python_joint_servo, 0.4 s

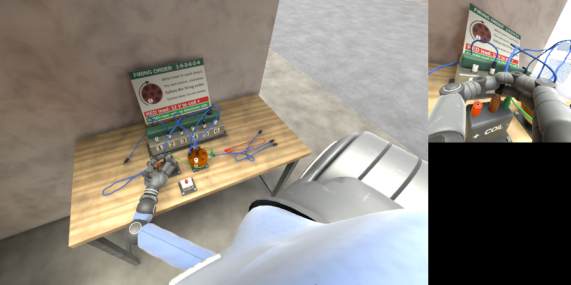R joints -2 -6 -29 92 74 8 69, 709 -202 132, 70 -71 6, -69 -67 27, 0, tips 0 -11 160, 15 2 155, -15 16 163. Torso joints 938. Base. Head -38 50. Camera 112 -50 899, 51 -40 -76, -62 -78 0
arm.servo_j([-0.032, -0.102, -0.512, 1.612, 1.288, 0.146, 1.207])
arm.gripper.move(0.000)
arm.move_thumb(0.000, -0.011, 0.160)
arm.move_index(0.015, 0.002, 0.155)
arm.move_middle(-0.015, 0.016, 0.163)
torso.move(0.938)
base.move(0.000, 0.000, 0.000)
head.move(-0.669, 0.869)

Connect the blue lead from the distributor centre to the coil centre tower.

arm.servo_j([-0.027, -0.113, -0.493, 1.514, 1.286, 0.314, 1.322])
arm.move_thumb(0.000, 0.006, 0.147)
arm.move_index(0.015, -0.001, 0.152)
arm.move_middle(-0.015, -0.008, 0.150)
